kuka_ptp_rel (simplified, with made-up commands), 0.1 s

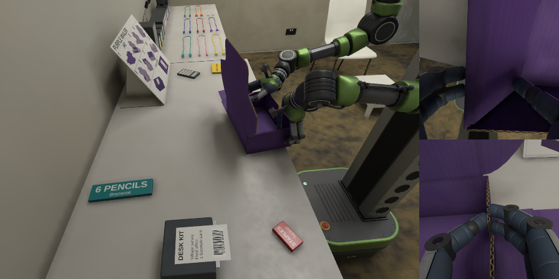R joints -1 -10 87 78 -49 13, 573 -117 64, 91 14 -39, 15 -99 0, 0, tips 0 -7 145, 12 7 145, -12 7 145. L joints -8 -2 97 40 -81 105, 472 93 40, 5 -3 -100, 17 -99 4, 52, tips 0 37 140, 12 -32 134, -12 -32 134. Torso joints 748. Base. Camera 754 655 571, -4 -73 -68, -100 8 -3

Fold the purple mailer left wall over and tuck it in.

L: PTP_REL {A1 -0.07, A2 0.04, A3 -0.47, A4 -0.28, A5 0.30, A6 -0.19}
L: GRIP(48.8)
